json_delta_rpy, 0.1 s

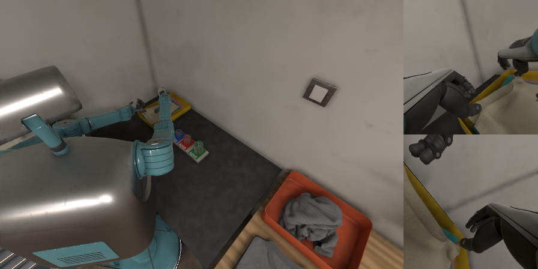R 788 -242 80, 58 -24 -78, 80 34 49, 26, tips 15 26 124, 21 67 125, 4 67 125. L 695 -94 74, 39 -43 -81, -92 -23 -33, 26, tips 15 -26 124, 21 -67 125, 4 -67 125. Base. Camera -279 -326 903, 64 -10 -76, -15 -99 1

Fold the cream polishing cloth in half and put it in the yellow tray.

{"right": {"position": {"x": 1.1, "y": -0.4, "z": 5.9}, "rotation": {"roll": 0.3, "pitch": 0.3, "yaw": -0.1}}, "left": {"position": {"x": 0.8, "y": -0.7, "z": 5.9}, "rotation": {"roll": 0.5, "pitch": 0.2, "yaw": -0.1}}}
